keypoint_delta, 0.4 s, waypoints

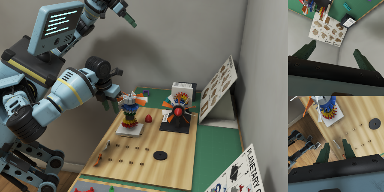R -124 514 1065, 18 94 30, 86 0 -51, 38. L -50 236 1483, 70 71 8, -11 0 99, 110. Base. Camera 1503, 1 39 92, 100 -2 0

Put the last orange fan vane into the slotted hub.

R471625396466501491480501528 L500500500 B500500500
